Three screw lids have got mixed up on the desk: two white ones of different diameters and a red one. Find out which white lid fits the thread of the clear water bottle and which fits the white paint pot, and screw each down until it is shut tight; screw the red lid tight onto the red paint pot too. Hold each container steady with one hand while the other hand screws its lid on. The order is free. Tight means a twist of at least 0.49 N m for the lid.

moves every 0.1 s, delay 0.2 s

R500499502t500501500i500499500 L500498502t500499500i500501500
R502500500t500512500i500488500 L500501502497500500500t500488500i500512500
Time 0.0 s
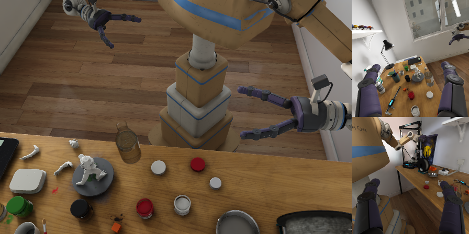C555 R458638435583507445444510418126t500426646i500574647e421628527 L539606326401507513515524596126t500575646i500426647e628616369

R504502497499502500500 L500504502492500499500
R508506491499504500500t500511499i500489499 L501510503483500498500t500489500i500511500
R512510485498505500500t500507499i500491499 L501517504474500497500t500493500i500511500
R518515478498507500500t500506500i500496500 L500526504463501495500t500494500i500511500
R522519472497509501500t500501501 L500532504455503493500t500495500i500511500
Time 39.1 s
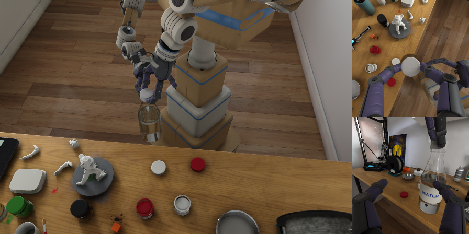C555 R488666392549500413413500451098t500443646i500557647e456657510 L477646367460591487468500595032t500525645i500477645e548553357

Rt500511500 L468520482
Rt500502500i500494500 L476522486
Rt500510500i500482499 L484522491e487528497
Rt500498500i500499500 L492520496
Rt500500499 L496518499
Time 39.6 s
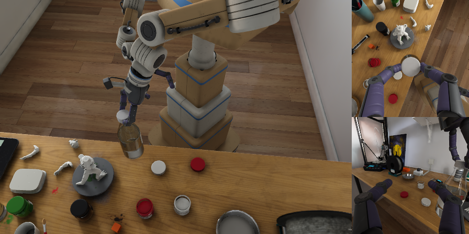C555 R488666393548500413413500452077t500452646i500546647e456657510 L463657358461591487469500595032t500525645i500477645e538564357

Rt500498500 L499512500
L500508501
L501503501
Lt500476491i500534485
L501500501t500493498i500511497
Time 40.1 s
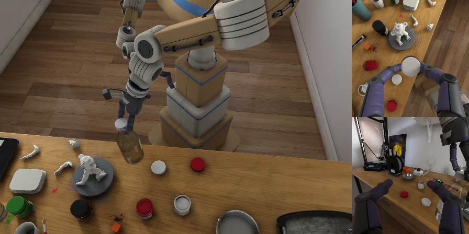C555 R489666393549500413413500451074t500454646i500545647e456657510 L461665357460590486469500595032t500525645i500477645e535572356

Lt500501500i500499500
Lt500503500i500497500
Lt500505500i500495500
Lt500513501i500487501
Li500487501
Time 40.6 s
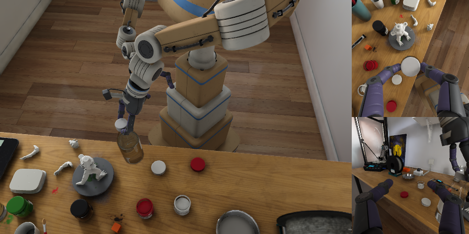C555 R488666393549500413413500451074t500454646i500545647e456657510 L461665357460591486469500595039t500528645i500473646e535573356

Lt500507501i500491501
hold
hold
L501498501
L501496501
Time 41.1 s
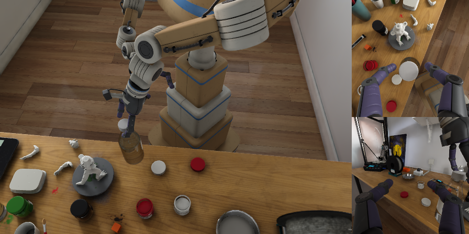C555 R488666393549500413413500451074t500454646i500545647e456657510 L461665357460591486469500595061t500539646i500462647e535573356

L501492501
L501486501
L501482501t500506500i500494500
L501483502
L504486502500499500500i500495500
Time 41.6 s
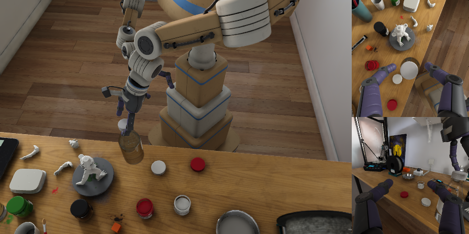C555 R488666393549500413413500451074t500454646i500545647e456657510 L461661357460590486469500595061t500539646i500462647e536571356

L514491504500497500500
L524498506500494500500
L531514505500491500500
L534531503500490500500
L532542498500490500500
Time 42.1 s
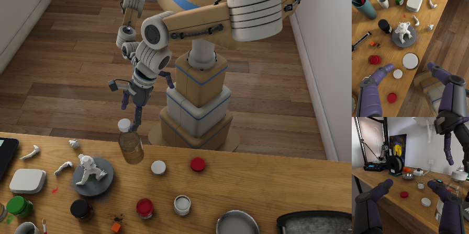C555 R488666393549500413413500451074t500454646i500545647e456657510 L468658358460590484463500593072t500544646i500456647e540567355

L527545493500491500500e506536488
L523547488500492500500e509540488
L520547485500493500500e510540490
L517546484500493500500e512541492
L515544484500494500500e511539496
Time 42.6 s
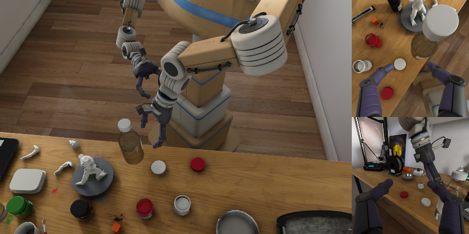C555 R488666393549500413413500451074t500454646i500545647e456657510 L483684354464590477447500585072t500545646i500456647e546585348

L513539485499495500500e508533499
L510530488499496500500e507526500
L507519492500497501500e508520500
L504511496500498501500e506514500
L502504499e502508501
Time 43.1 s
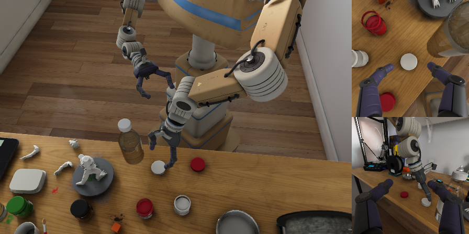C555 R489666393549500413413500451074t500454646i500545647e456657510 L489702346467591474440501580072t500545646i500456647e550599347

hold
L500498501
hold
L500499501t500499500i500501500
L499501501t500494500i500508500
L498505500t500499500i500502500
